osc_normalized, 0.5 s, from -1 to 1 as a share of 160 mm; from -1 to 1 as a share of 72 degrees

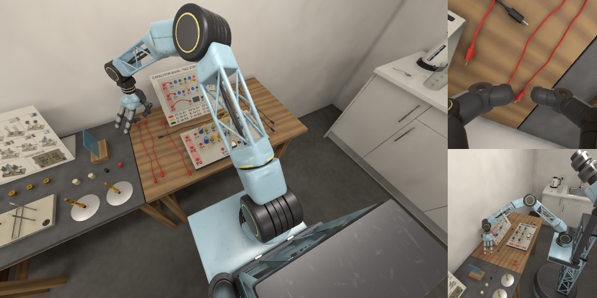R 789 300 124, 1 8 -100, -51 86 6, 20, tips 0 -23 158, 30 122 159, 0 20 160, -30 124 157. Base. Camera 5 173 790, 51 -24 -83, -43 -90 0

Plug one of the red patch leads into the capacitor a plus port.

[0.457, 0.075, -0.259, 0.042, -0.079, -0.180, 0.74, 0.000, 0.000, 0.000, 0.000, 0.000, 0.000, 0.000, 0.000, 0.000, 0.000, 0.000, 0.000, 0.000, 0.000, 0.000]
